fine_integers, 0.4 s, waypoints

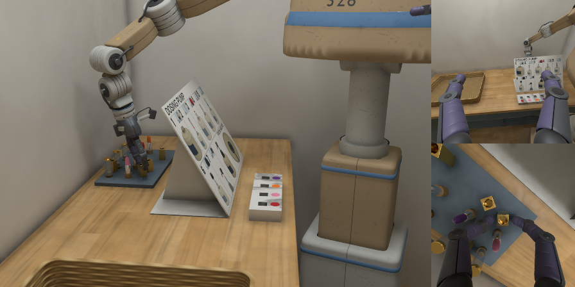R 221 -570 912, -20 14 -97, 57 82 0, 31, tips 0 -24 146, 0 23 146. L 311 130 1329, 29 -95 -15, -96 -29 -3, 126, tips 0 75 146, 0 -74 147. Base. Camera 1201 169 1354, -85 -43 -30, -45 89 -1
22090,-57039,91152,-8602,-27775,-1091,3072,0,-2401,14611,0,2332,14635,31091,12957,132925,15360,-11783,13560,12610,0,7457,14601,0,-7409,14652,0,0,0

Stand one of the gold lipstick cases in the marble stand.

22015,-57070,90782,-8600,-27791,-1075,2614,0,-1901,14611,0,1931,14635,31068,12950,132926,15348,-11783,13573,12610,0,7458,14600,0,-7410,14652,9,-4,4
